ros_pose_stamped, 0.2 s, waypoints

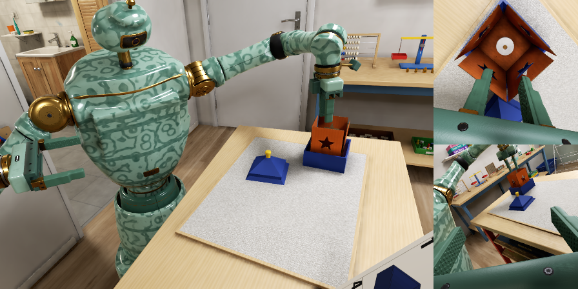R 427 -197 225, 6 100 -7, 98 -7 -20, 110. L 517 475 169, 3 6 -100, 89 -45 0, 34. Base. Camera 1069 -153 533, -79 37 -49, 47 88 -8
right_pose: {position: {x: 0.4267, y: -0.1972, z: 0.2246}, orientation: {x: -0.581, y: -0.445, z: -0.445, w: 0.516}}
right_gripper: {position: 0.1100}
left_pose: {position: {x: 0.5165, y: 0.4746, z: 0.1692}, orientation: {x: -0.850, y: -0.526, z: -0.028, w: 0.018}}
left_gripper: {position: 0.0344}
base: {forward: 0.0000, left: 0.0000, turn_left: 0.000}

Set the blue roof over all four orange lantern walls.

right_pose: {position: {x: 0.4264, y: -0.1981, z: 0.2246}, orientation: {x: -0.581, y: -0.445, z: -0.445, w: 0.516}}
left_pose: {position: {x: 0.5029, y: 0.4273, z: 0.1700}, orientation: {x: -0.852, y: -0.512, z: -0.091, w: 0.050}}
left_gripper: {position: 0.0364}
base: {forward: 0.0000, left: 0.0001, turn_left: 0.000}
